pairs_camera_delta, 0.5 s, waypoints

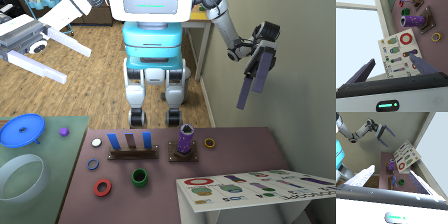R -254 -133 468, 86 42 27, -12 70 -70, 128. L 246 -44 527, -38 89 -26, 7 31 95, 128. Base. Camera 1386, 3 -65 -76

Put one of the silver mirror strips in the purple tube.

R: position x=+2 y=+1 z=-1 | L: position x=+0 y=+1 z=+2 rotation rx=+0.0 ry=+0.0 rz=+0.1 | base forward=+72 left=+8 turn_left=+12.2
